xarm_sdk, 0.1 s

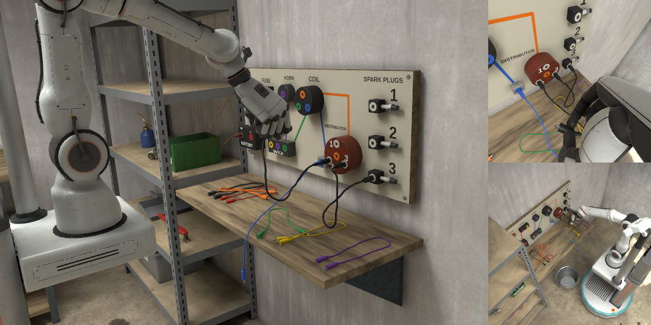R 591 1 1046, 18 40 -90, 50 -83 -27, 0, tips 23 52 154, 26 80 157, 9 64 89, -15 61 80, -31 60 72. Base. Camera -118 -1049 1315, 49 83 -26, 85 -52 -7
arm.set_servo_cartesian([591.2, 1.5, 1046.0, -163.5, -20.2, 25.3])
arm.set_gripper_position(0)
arm.move_thumb(23.2, 51.5, 154.1)
arm.move_index(26.1, 79.9, 156.7)
arm.move_middle(9.1, 64.0, 88.9)
arm.move_ring(-14.7, 60.6, 79.6)
arm.move_little(-31.2, 60.0, 72.4)
base.move(0.0, 0.0, 0.0)

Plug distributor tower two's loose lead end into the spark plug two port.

arm.set_servo_cartesian([594.6, -56.0, 1053.3, -160.7, -21.6, 16.7])
arm.move_thumb(28.3, 76.0, 140.5)
arm.move_index(30.9, 57.3, 142.2)
arm.move_middle(9.1, 63.5, 89.2)
arm.move_ring(-14.2, 60.4, 79.1)
arm.move_little(-30.6, 60.0, 72.4)
base.move(0.1, 0.1, 0.0)
